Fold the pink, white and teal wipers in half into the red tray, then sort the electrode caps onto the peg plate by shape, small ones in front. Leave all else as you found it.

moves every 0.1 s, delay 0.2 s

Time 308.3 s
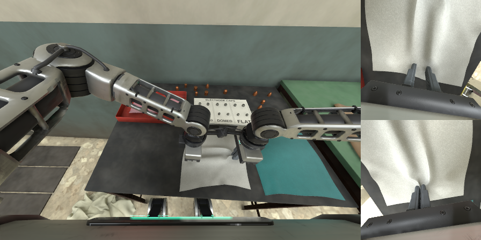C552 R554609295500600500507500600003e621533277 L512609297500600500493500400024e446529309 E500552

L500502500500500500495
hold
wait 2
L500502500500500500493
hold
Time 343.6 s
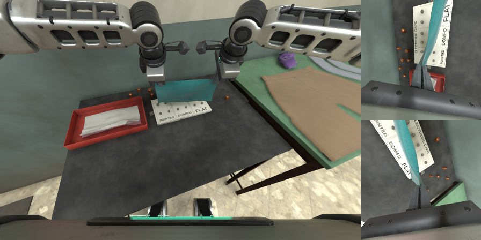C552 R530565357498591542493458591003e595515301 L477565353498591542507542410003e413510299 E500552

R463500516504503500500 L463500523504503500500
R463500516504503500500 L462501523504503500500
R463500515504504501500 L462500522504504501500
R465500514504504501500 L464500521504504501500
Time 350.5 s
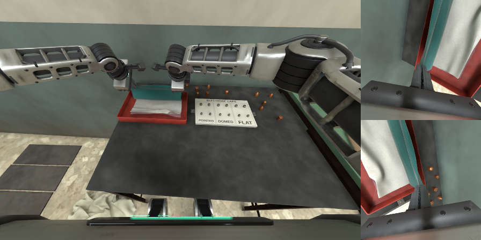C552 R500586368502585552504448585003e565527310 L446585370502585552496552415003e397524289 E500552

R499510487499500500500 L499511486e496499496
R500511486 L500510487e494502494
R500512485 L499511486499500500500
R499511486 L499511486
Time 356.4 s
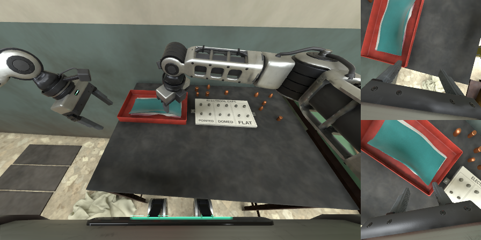C552 R493585340490597522575493565059e568532310 L434578319540591508499510400095e375523252 E500552

R490503508497516504500 L494497493496501494500
R487505508498516502500 L496498495497501495500
R486507509498517500500 L497499496498501496505
R486508509499517500500 L499499497498500496500
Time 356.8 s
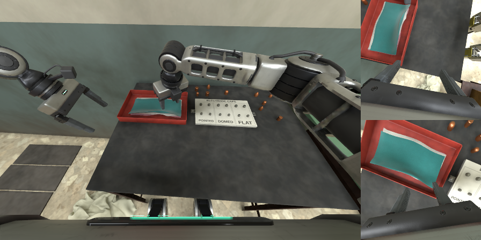C552 R489586343489597520588500548059e563534310 L431577316548588503498504400100e375523249 E500552

R486508509499517500500 L499499497499500496500
R486508508498517499500 L499499498499501497500
R485508508498517499500 L499499498499501497504
R485507509499517500500 L499499497498501497500
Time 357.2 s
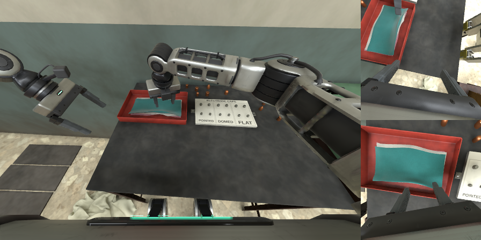C552 R482590347495598519598500522059e552536309 L430576315553585500497502400105e374524248 E500552

R486508509499516500500 L499499497498501497500
R489510506499512500500 L499500498499501497500
R492513504499508500500 L499500499
R495516502500504500500
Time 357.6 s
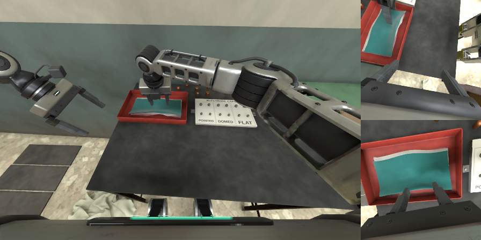C552 R477593350500598518600500501059e540537307 L430576314556583498496500400109e374524248 E500552

R497517500
R499514497
R499509495
R499505493
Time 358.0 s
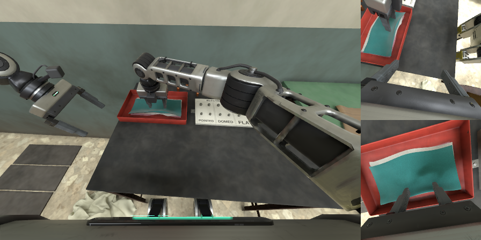C552 R475599351501598517600500496059e537540306 L430576314557582498495500400109e374524247 E500552

R500503491e505499502
R500502490
R499501490
R499502491
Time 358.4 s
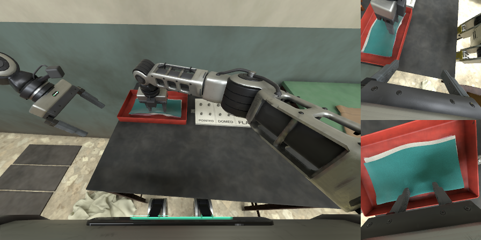C552 R475601348501598518600500496059e539540306 L430576314557582498495500400109e374524247 E500552

R500503492
R500504493
R500504494
R499503496
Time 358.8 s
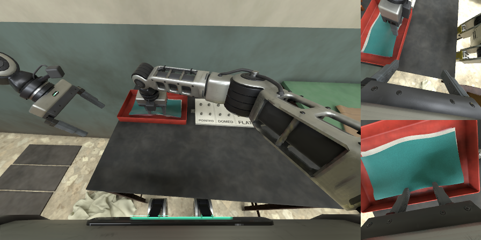C552 R475602344501598518600500496059e541542306 L430576314557582498495500400109e374524247 E500552

R500501497
R500496498
R502491499
R504482500501500500500
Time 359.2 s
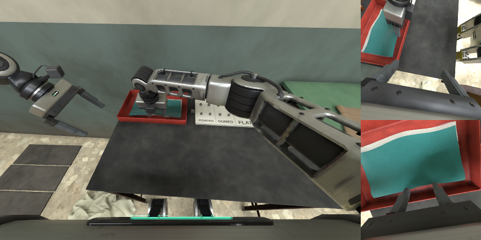C552 R475603342501598518600500496059e541542306 L430576314557582498495500400109e374524247 E500552

R506476500
R507473499502500500500
R506474499
R505480500501500499500
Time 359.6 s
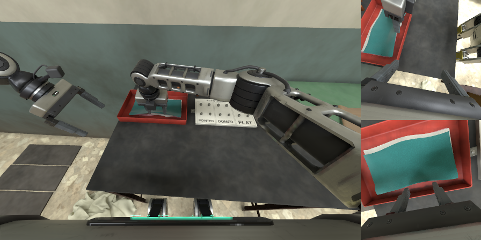C552 R476595342501598519600500496059e545538308 L430576314557582498495500400109e374524247 E500552

R503487500
hold
R500498500
R500500500
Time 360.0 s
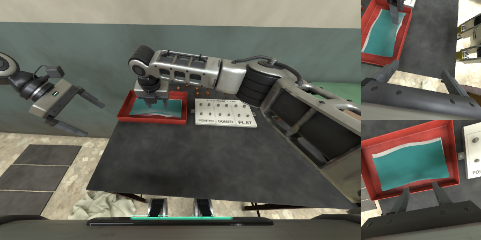C552 R478588342501598520600500496059e546535309 L430576314557582498495500400109e374524247 E500552

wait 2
B501500499
B502500499
B504500498
B506500498
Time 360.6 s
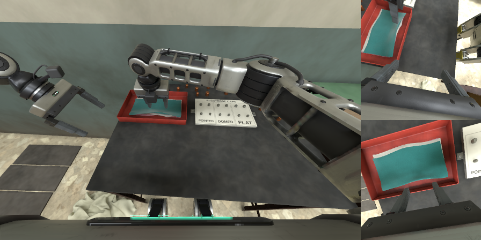C552 R478588342501598520600499496059e546535309 L430576314557582498495500400109e374524247 E500552

B508500497
B509500497
B509500496
B510500496
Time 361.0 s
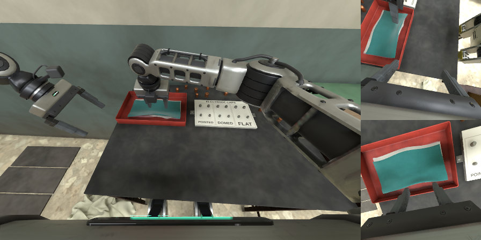C552 R478588342501598520600499496059e546535309 L430576314557582498495500400109e374524247 E500552

B510500496
B510500496
B510500496
B509500496
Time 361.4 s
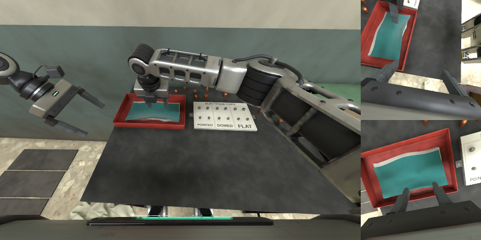C552 R478588342501598520600499496059e546535308 L430576314557582498495500400109e374524247 E500552

B508500497
B507500497
B506500498
B504500498
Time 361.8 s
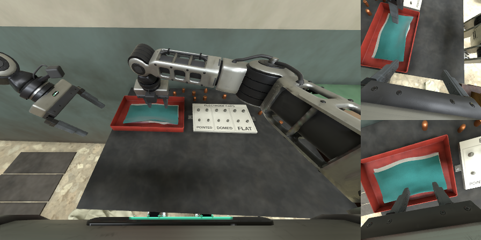C552 R478588342501598520600499496059e546535308 L430576314557582498495500400109e374524247 E500552

hold
hold
hold
hold
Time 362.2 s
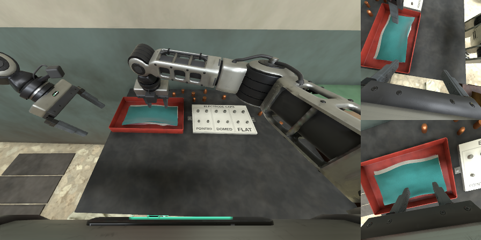C552 R478588342501598520600499496059e546535309 L430576314557582498495500400109e374524248 E500552

hold
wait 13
R502501506502498500500
R506502514504496501493
R511503527506493501500
